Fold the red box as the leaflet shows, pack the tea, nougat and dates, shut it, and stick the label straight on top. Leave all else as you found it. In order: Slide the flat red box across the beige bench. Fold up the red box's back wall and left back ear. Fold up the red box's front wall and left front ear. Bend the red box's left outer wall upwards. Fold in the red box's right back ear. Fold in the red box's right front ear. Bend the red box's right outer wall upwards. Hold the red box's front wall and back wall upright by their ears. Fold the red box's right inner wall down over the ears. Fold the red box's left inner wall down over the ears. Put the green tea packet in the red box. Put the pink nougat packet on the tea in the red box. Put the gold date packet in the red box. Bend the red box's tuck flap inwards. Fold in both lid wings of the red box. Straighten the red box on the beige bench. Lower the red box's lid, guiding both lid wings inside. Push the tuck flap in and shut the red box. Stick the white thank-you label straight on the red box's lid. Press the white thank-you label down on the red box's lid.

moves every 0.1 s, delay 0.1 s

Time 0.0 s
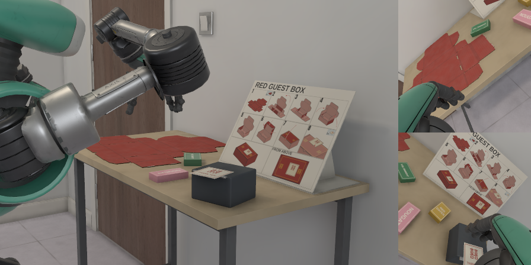C510 R473543561500600499585501553096t515488623i521606624m504606625r487607622l472604602e492511474 L388566632499600499416499446096t515512623i521394624m504394625r487393622l472396602e318575584

hold
R499497500 L500497500
R499490499e498493499 L499491499e503497501
R498483499501500499500e495484497 L499484499501500499500e505492501
R498476498e493476495 L498477499e503485500
R498475498e492476496 L498475498e502480502
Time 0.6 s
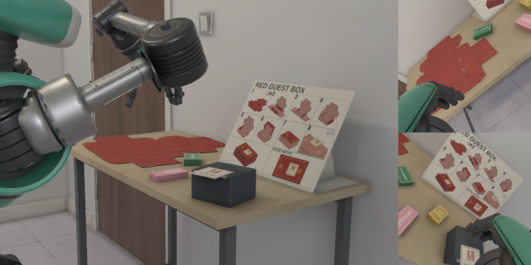C510 R473538561500600500585499553096t515488623i521606624m504606625r487607622l472604602e491507473 L388561632500600500416500446096t515512623i521394624m504394625r487393622l472396602e320573585

R500471500e491474496 L500472500e503477504
R500476500e492475496 L501476500e501477502
R500479500e492476496 L500478500e499478499
R500479500e493477496 L499478500e499478499
R500478500e492476496 L500478500e499478499
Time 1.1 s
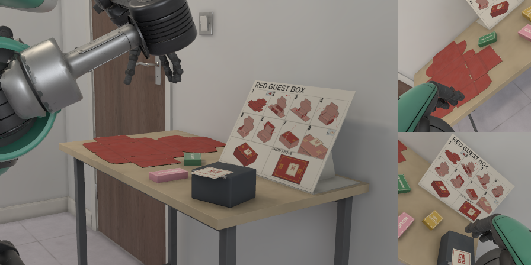C510 R472523561500600500585500553096t515488623i521606624m504606625r487607622l472604602e486491471 L387546632500600500416500446096t515512623i521394624m504394625r487393622l472396602e320559586

R500479500e493477496 L500479500e499479499
R501481500e493478497 L500480500e500480499
R501481500e494479497 L501481500e500480498
R500481500e494478497 L501480500e499479498
R500480500e493477497 L500479500e499478499
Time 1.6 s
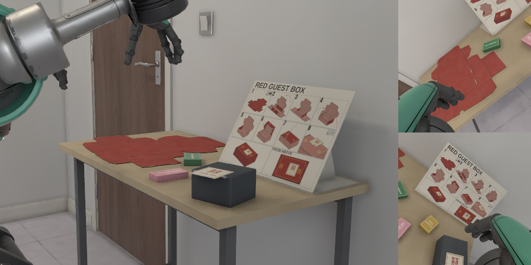C510 R473512561500600500585500553096t515488623i521606624m504606625r487607622l472604602e482479469 L387535632500600500416500446096t515512623i521394624m504394625r487393622l472396602e320547586

R501481500e494479498 L500480500e500480499
R501482500e494480498 L501482500e502482499
R501486501e495482498 L501485500e502484497
R501492501499500501500e497487499 L500491500499500501500e502489496
R501497500 L500497500e503496498
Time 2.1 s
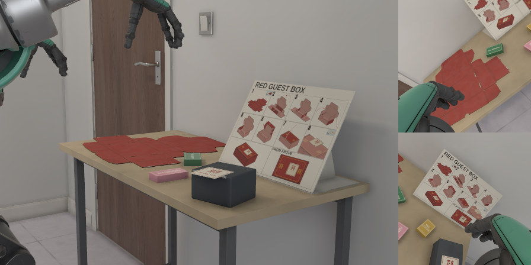C510 R473504561500600500585500553096t515488623i521606624m504606625r487607622l472604602e480470468 L388527632500600500416500446096t515512623i521394624m504394625r487393622l472396602e320539585

hold
R501501500
hold
hold
hold
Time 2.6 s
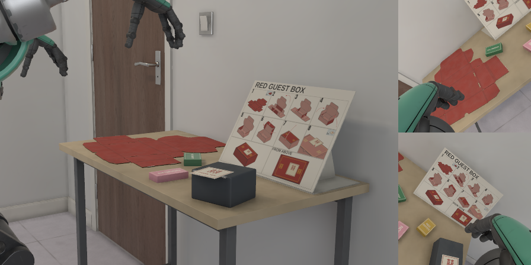C510 R473505561499600499585501553096t515488623i521606624m504606625r487607622l472604602e479469468 L388527632499600499416499446096t515512623i521394624m504394625r487393622l472396602e321538584

R498499501501500501500
R495501503503500504500
R491504506505501509500e502503498
R485506509508502515500e503505498
R479507512510502520500e505510497 L500499500
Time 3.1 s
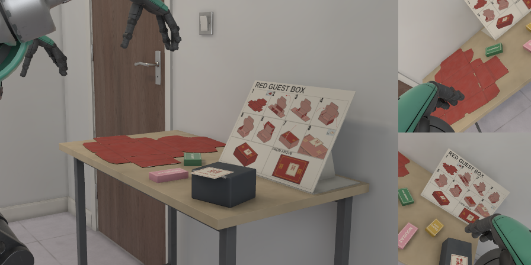C510 R470506563490599504585506553096t515488623i521606624m504606625r487607622l472604602e480470468 L388527632499600499416499446096t515512623i521394624m504394625r487393622l472396602e321538585

R474505514512503525500e506513497
R471503516513506530500e506513495
R468496518515508536500e507515494
R466489518516510542500e508519493
R468480518515513547500e508522493
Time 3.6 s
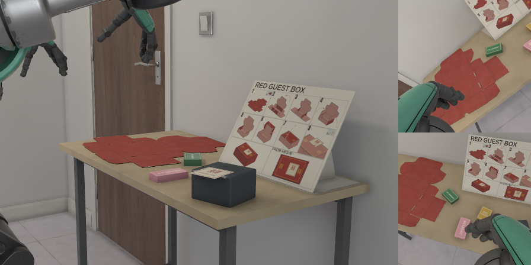C510 R453506573442576529578540549096t515488623i521606624m504606625r487607622l472604602e483476466 L388527632499600499416499446096t515512623i521394624m504394625r487393622l472396602e321538585

R475470517514516553500e508524491
R484462516512518559500e508526488
R498454515511520563500e507525487
R516450512509521568500e506527487
R536451508507522572500e505529485
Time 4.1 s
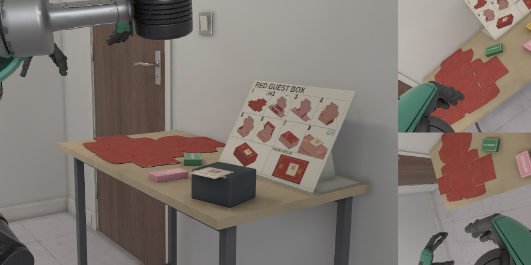C510 R445481584428477565513588545096t515488623i521606624m504606625r487607622l472604602e488491459 L388527632499600499416499446096t515512623i521394624m504394625r487393622l472396602e321538585

R556457504505522575500e504530484
R573469499504522578500e502530484
R588487492503521580500e501530483
R597507485504521581500
R600529477505522581500
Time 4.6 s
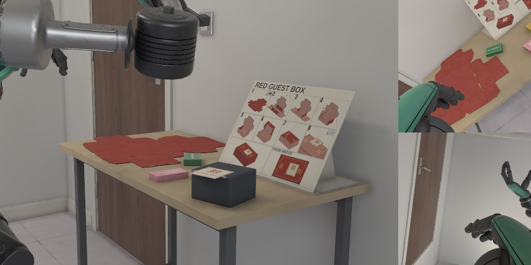C510 R483467584522437575434547559096t515488623i521606624m504606625r487607622l472604602e489503453 L388527632499600499416499446096t515512623i521394624m504394625r487393622l472396602e321538585

R597549470506523580500
R587569463507524578500
R573583456507526575500e494525480
R556592451507528571500e494520480
R539593448507530566500e493518481
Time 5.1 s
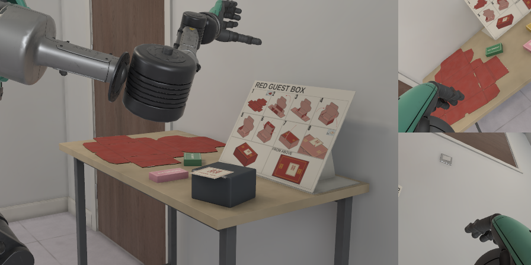C510 R531503565587524543471455584096t515488623i521606624m504606625r487607622l472604602e487517442 L388527632499600499416499446096t515512623i521394624m504394625r487393622l472396602e321538585

R523589446505531560500e492517484
R512578447502531552500e493514487
R505564449499530543500e494512491
R502549454497528534500e495511495
R501535459495524527500e496509499
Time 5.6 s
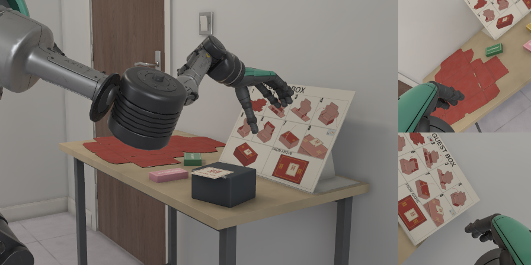C510 R539549534537593506566470569096t515488623i521606624m504606625r487607622l472604602e483526434 L388527632499600499416499446096t515512623i521394624m504394625r487393622l472396602e321538585

R500525464494520523500e497507502
R499517468494517519500e498506503
R497512474494514515500e498505504
R496509479495511513500e499504504
R496506483496508510500e499503504
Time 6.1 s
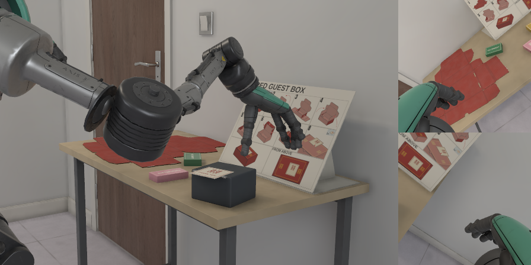C510 R537558518504599490588502547096t515488623i521606624m504606625r487607622l472604602e482530435 L388527632499600499416499446096t515512623i521394624m504394625r487393622l472396602e321538585

R497505487496505508500e499503503
R498502492498503505500
R499501497499502502500
hold
hold
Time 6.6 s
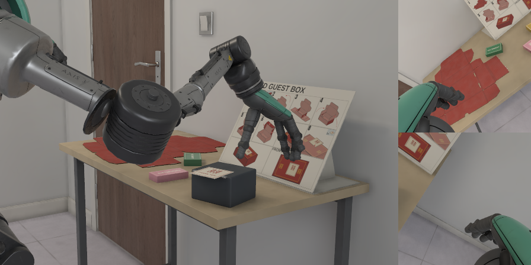C510 R536560514495599486590511541096t515488623i521606624m504606625r487607622l472604602e481531435 L388527632499600499416499446096t515512623i521394624m504394625r487393622l472396602e321538585

R500499500
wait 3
L501501500
L504503501499500499500
L509507502497499498500e506504500
L514511504495499497500e511507501
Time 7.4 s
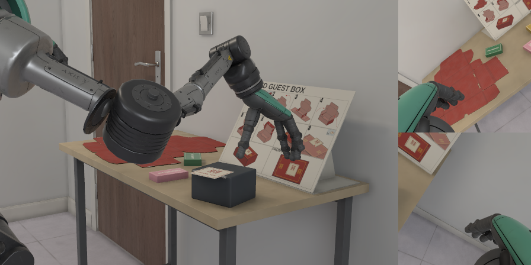C510 R536560514495599486590510541096t515488623i521606624m504606625r487607622l472604602e481530435 L389528632500600497416499446096t515512623i521394624m504394625r487393622l472396602e322539585

L520515505494499497500e514508502
L526519505493499497500e517509503
L532522503493499497500e520510503
L537525501492499497500e524511502
L544527499491500497500e527511503
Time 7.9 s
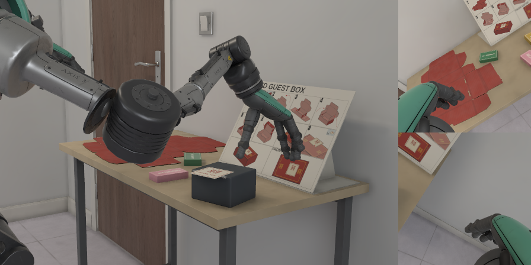C510 R536560514495599486590510541096t515488623i521606624m504606625r487607622l472604602e481530435 L402538634505599486417496445096t515512623i521394624m504394625r487393622l472396602e329542586

L550528496491500497500e531510504
L556528492493501499500e534509504
L561527487494502500500e537506503
L564526482495502500500e539503503
L565524478497503501500e539501503
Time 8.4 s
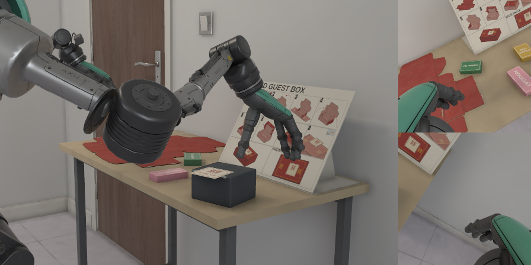C510 R536560514495599486590510541096t515488623i521606624m504606625r487607622l472604602e481530435 L435554629506595470415489448096t515512623i521394624m504394625r487393622l472396602e351547589

L565521474499504502500e540498503
L563518472501504503500e540494503
L560515471504504504500e539491502
L555513471506505504500e538489501
L550510473508505503500e535487500
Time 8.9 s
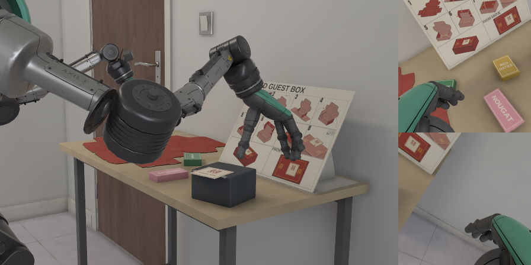C510 R536560514495599486590510541096t515488623i521606624m504606625r487607622l472604602e481530435 L467564615496596473412484455096t515512623i521394624m504394625r487393622l472396602e373543591

L544508476509504503500e532485500
L539506480510503503500e529484500
L533504484511503502500e526485500
L528502488511503502500e522485499
L523501492510502502500e519486499
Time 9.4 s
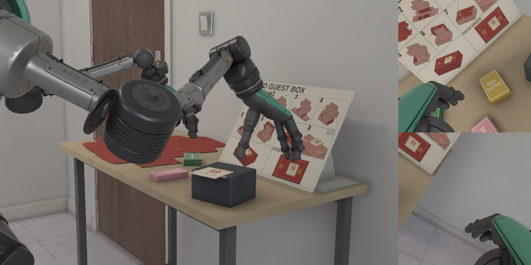C510 R536560514495599486590510541096t515488623i521606624m504606625r487607622l472604602e481530435 L486567607488599492410486458096t515512623i521394624m504394625r487393622l472396602e388534591

L518499495509502501500e515488499
L513499497508502500500e511491499
L509498498506501500500e507492499
L505499499504500500500e505495500
hold
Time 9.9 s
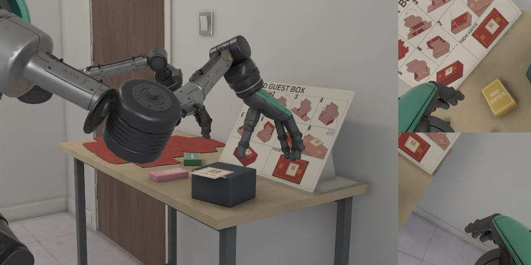C510 R536560514495599486590510541096t515488623i521606624m504606625r487607622l472604602e481530435 L493567606486599504410489458096t515512623i521394624m504394625r487393622l472396602e393530591

L501500500
hold
hold
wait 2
B500501500
B501505500
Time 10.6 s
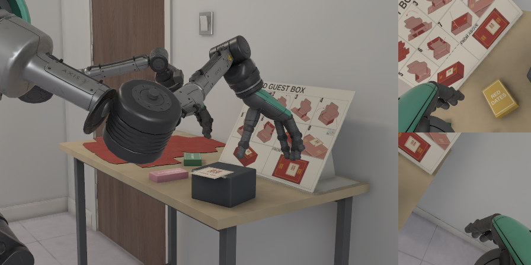C510 R536560514495599486590510541096t515488623i521606624m504606625r487607622l472604602e481530435 L493567606486599505410490458096t515512623i521394624m504394625r487393622l472396602e394530591

B502512501
B503519501
B504527502
B505535502
B506541503
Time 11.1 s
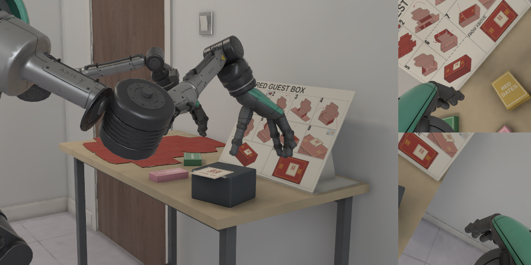C510 R531560525495599486590510542096t515488623i521606624m504606625r487607622l472604602e477530446 L488567617486599505410490458096t515512623i521394624m504394625r487393622l472396602e389530602

B507547503
B508552504
B509557504
B509562504
B509566504
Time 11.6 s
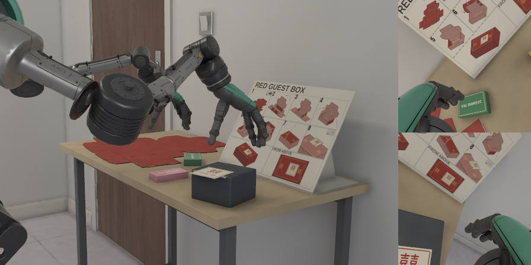C510 R519560553495599486590510543096t515488623i521606624m504606625r487607622l472604602e466530474 L475567645486599505411490456096t515512623i521394624m504394625r487393622l472396602e375530628

B510569504
B511570505
B511572505
B510572505
B510572505
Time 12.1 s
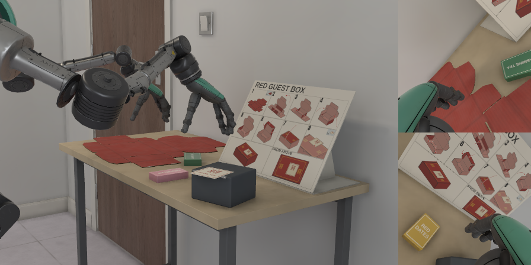C510 R504560587495599486589510544096t515488623i521606624m504606625r487607622l472604602e453530503 L458567678486599505411490455096t515512623i521394624m504394625r487393622l472396602e361530656

B510571505
B510569504
B510566504
B510562504
B509558504
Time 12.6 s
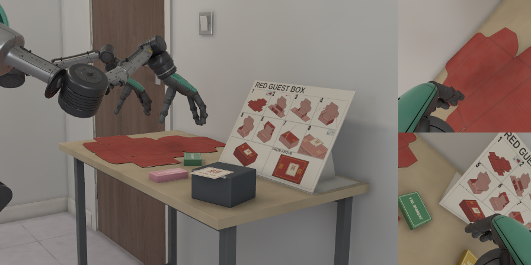C510 R485560627496599486588510546096t515488623i521606624m504606625r487607622l472604602e435530545 L438567717486599504412490454096t515512623i521394624m504394625r487393622l472396602e339530696

B508553504
B507548503
B506542503
B505535502
B504528502
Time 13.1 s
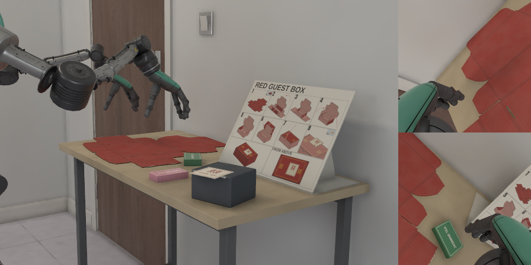C510 R473560651496599486588510547096t515488623i521606624m504606625r487607622l472604602e424530568 L425567740486599504413490453096t515512623i521394624m504394625r487393622l472396602e327530718

B503520501
B502513501
hold
hold
hold
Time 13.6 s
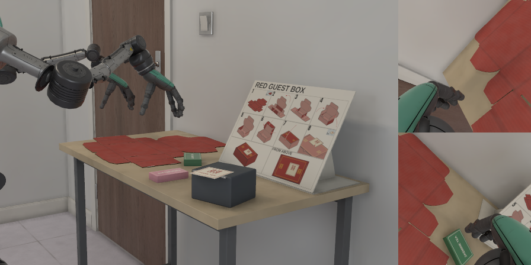C510 R470560656496599486587510547096t515488623i521606624m504606625r487607622l472604602e421530574 L422567746486599504413490452096t515512623i521394624m504394625r487393622l472396602e323530723

hold
hold
hold
R501520502 L501517503
R503541504 L503534504
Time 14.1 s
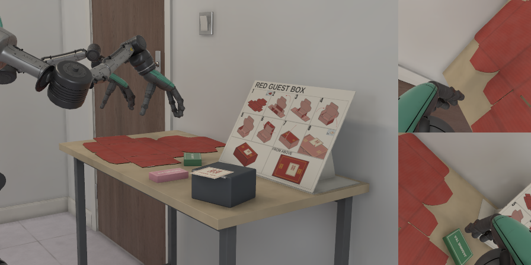C510 R471563656496599486587510547096t515488623i521606624m504606625r487607622l472604602e421531574 L422569746486599504413490452096t515512623i521394624m504394625r487393622l472396602e324530723

R503553506 L504544505
R504552507 L504544507
R502549505 L503539506
R501542504 L501533502
R500532502 L501524500
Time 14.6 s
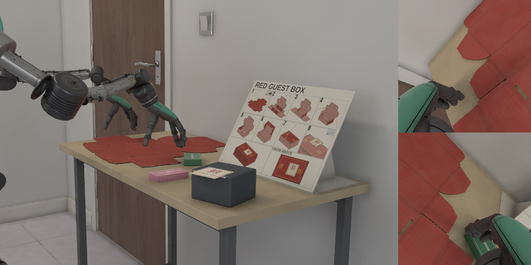C510 R472587659495599486587511547096t515488623i521606624m504606625r487607622l472604602e417538577 L424589749486599504413489452096t515512623i521394624m504394625r487393622l472396602e326535719

R499523501 L500518499
R493516500 L498510495
R488515500 L496505490
R485513498498499504500 L489503489
R481511494498497505500r504493503e499502488 L479502489499498501500
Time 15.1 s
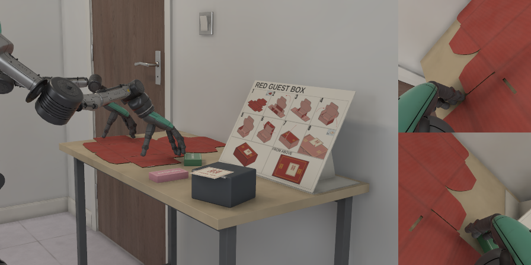C510 R469593660501599487588506547096t515488623i521606624m504606625r483616618l472604602e414542576 L421595745487599505413491452096t515512623i521394624m504391625r487393622l472396602e323539717

R475510491499496505500r505489504e498501483 L469502487499497501500m501503501e467508512
R473508488499496505500r505489504 L463502484499497501500m501504501
R471503488499496504500r501498500 L458502482499496502500m500505501
R469503487499496504500m501495501r500502499 L457502481498496502500m500505501
R469503487499496503500m501494502r499503499 L458502482498496502500m500505501
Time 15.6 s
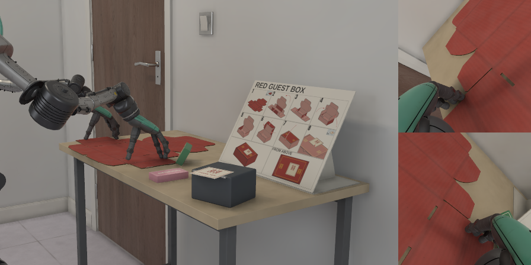C510 R455595654499599487584508553096t515488623i521606624m503611624r488605622l472604602e412543566 L403595737488599504416492447096t515512623i521394624m504392625r487393622l472396602e303543722

R471503488499496503500m501493502 L460502483499496502500m500505501
R475503490498496503500m501492502 L465502484499496502500i500501500m500505501
R480503491498497503500m502492502 L472502487499497502500
R487503494m502491502 L483502492
R494503496 L492501497
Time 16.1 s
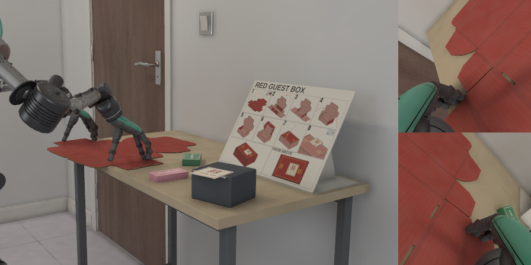C510 R445594650500599486581508558096t515488623i521606624m504609624r488607621l472604602e410543559 L388595730487599504418492443096t515512623i521394624m504393625r487393622l472396602e290543723

R500498498m501491502 L498496502
R502490498 L500489504m500504501e503493506
R501479499m500493502 L501478502m500500501
R497470500m500502500 L500470497m500497500
R493468501m499505499 L498468494
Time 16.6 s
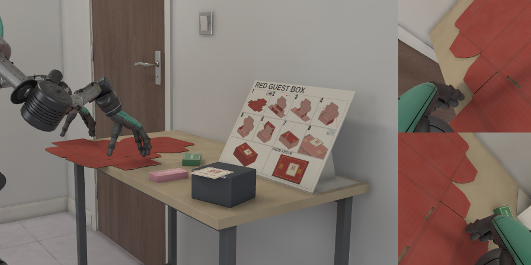C510 R444589650498599485581510558096t515488623i521606624m505600627r488607621l472604602e411542558 L387589730486599503419490443096t515512623i521394624m504396626r487393622l472396602e289541725

R493471501m499505499e507491501 L497472493m500498499
R495483501 L499483495
Rm500502499
R500500500500500500500
L500500500
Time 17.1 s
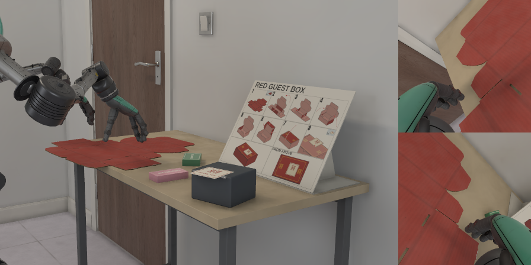C510 R442579650497599485581511558096t515488623i521606624m504606625r488607621l472604602e413539558 L387579728486599503419490443096t515512623i521394624m504394625r487393622l472396602e290539727

Li500502501
Lt517492502i501495498m500497500
Lt548461497i502480490m500484497r499493498l499498499
Lt558431480i504472483m500471491r498479491l496494496
Lt536413460i505471477m500463482r497474486l492488490
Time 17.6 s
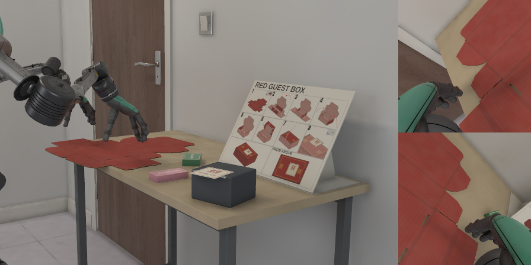C510 R442579650498599485581510558096t515488623i521606624m504607625r488607621l472604602e413539558 L387579728486599503419490443093t551490624i523381618m504383624r487388620l471394602e290539727

Lt494421455m500472482r496474481l491486488
Lt478450470l492487487
Lt484479487i500496496m500494493r498491491
Lt491494498i500498498r499495495
Lt495498499l499499498
